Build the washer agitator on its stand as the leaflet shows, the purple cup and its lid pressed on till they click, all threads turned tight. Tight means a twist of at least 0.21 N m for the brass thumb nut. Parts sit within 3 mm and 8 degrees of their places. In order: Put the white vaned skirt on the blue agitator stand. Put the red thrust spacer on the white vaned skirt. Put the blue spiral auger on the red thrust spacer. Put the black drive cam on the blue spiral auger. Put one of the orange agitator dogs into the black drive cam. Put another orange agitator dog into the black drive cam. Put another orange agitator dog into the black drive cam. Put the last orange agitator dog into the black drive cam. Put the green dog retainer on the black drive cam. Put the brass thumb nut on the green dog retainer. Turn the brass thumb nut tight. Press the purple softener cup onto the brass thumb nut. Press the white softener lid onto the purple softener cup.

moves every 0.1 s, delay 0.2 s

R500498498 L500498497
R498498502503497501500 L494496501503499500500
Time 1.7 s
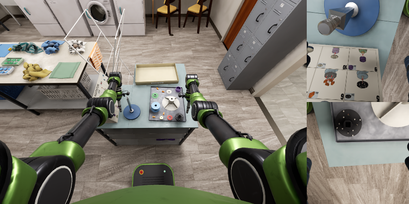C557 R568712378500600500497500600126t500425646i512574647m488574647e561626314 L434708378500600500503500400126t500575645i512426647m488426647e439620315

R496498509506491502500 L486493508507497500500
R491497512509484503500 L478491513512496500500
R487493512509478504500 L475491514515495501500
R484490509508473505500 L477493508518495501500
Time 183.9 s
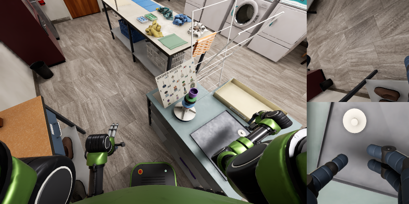C557 R667695323499600500445500416026t500478646i512520646m488521647e585651264 L442682300499577564501564423126t500575645i512426647m488426647e447645194

R508528497
hold
hold
hold
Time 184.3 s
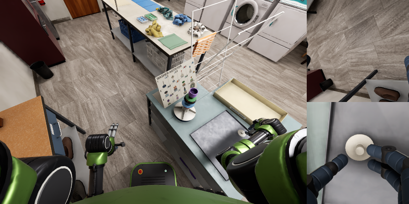C557 R675712320500600500436500423026t500478646i512520646m488521647e589649264 L441682300499577564501564423126t500575645i512426647m488426647e447645194

hold
R499499499
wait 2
R498498500
hold
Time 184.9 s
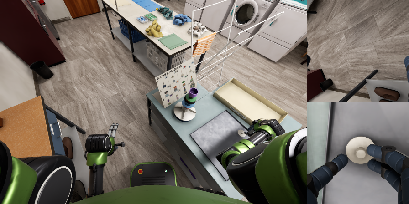C557 R676712320500600500436500423026t500478646i512520646m488521647e589649264 L442682300499577564501564423126t500575645i512426647m488426647e447645194

hold
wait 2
R496508501
R494516502
R492522503
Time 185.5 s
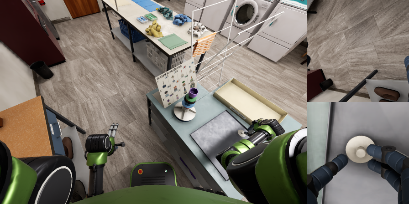C557 R675712320500600500436500423026t500478646i512520646m488521647e589649264 L442682300499577564501564423126t500575645i512426647m488426647e447645194

R494522503
R495518502
R497514501
R498508500
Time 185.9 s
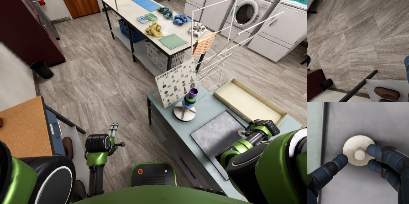C557 R674719321500600500436500423026t500478646i512520646m488521647e588649265 L442682300499577564501564423126t500575645i512426647m488426647e447645194

R499504500
hold
Rt500505500i500496500m500496500
Rt500506500m500495500
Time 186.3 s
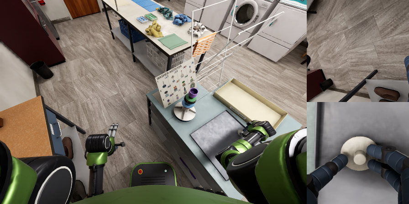C557 R673722321500600500436500423026t500478646i512520646m488521647e589649265 L442682300499577564501564423126t500575645i512426647m488426647e447645194

Rt500506500i500495500
R499499499t500506500i500495500m500495500
Rt500506500i500495500m500495500
Rt500506500i500495500m500495500
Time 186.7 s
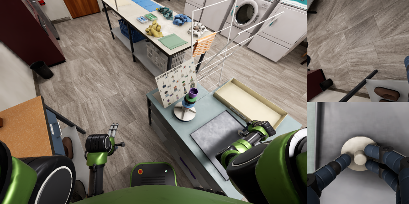C557 R673722321500600500436500423017t500483646i512517646m488517647e589649265 L442682300499577564501564423126t500575645i512426647m488426647e447645194

Rt500501500i500495500m500499500
Rt500500499i500495500
Rt500507497i500497499m500495498
Rt500512495i500495497m500492497
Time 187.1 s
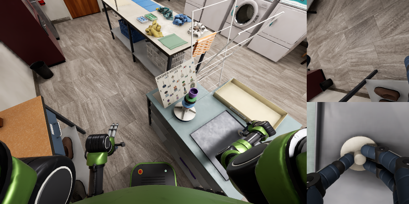C557 R673722321500600500436500423009t500487646i512512647m488514647e589649265 L442682300499577564501564423126t500575645i512426647m488426647e447645194

Rm500492497
Ri500494497m500492497
hold
Rm500491497
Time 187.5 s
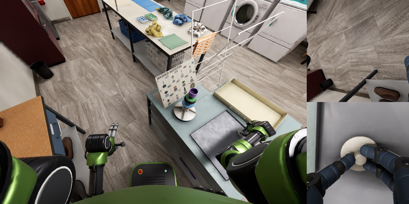C557 R673722321500600500436500423007t500489645i512512646m488514647e589649265 L442682300499577564501564423126t500575645i512426647m488426647e447645194

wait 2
R499488499500499499500
R498476500500498499500
R493460502500495499500
R485447506500492500500
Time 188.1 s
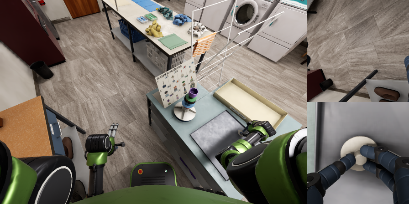C557 R673721321500600500436500423007t500489645i512512646m488514647e588649265 L442682300499577564501564423126t500575645i512426647m488426647e447645194

R471437511500488500500
R459430516500485501500t500510496i500493497m500490496
R448429520500483501500t500511496i500492497m500489496
R441431523500480501500t500512495i500491497m500488496
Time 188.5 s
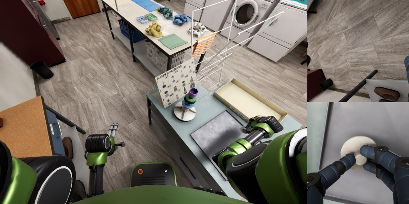C557 R668705324501600500444501417007t500489645i512512646m488514647e585651263 L441682300498577564501564423126t500575645i512426647m488426647e447645194

R436435525500479501500
R432439527500477501500i500491496
R429442528500477501500
R427445529500476501500
